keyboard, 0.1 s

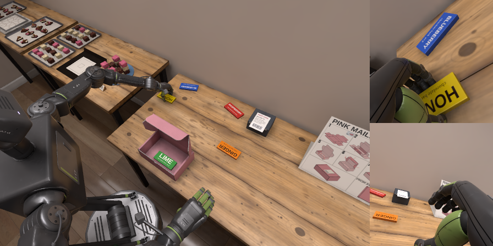R -18 745 230, 25 76 60, 69 -57 44, 64, tips 16 7 125, 21 86 125, 4 86 125, -13 86 122, -27 89 109. L -192 1027 995, 1 100 2, -58 2 -82, 50, tips 15 -11 124, 21 -76 125, 4 -76 125, -13 -75 122, -28 -77 109. Base. Camera 1842, -6 80 60, 100 8 0

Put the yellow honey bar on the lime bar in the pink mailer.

L> x16 thumb 0 -3 -1 index 0 1 -1 middle 0 1 0
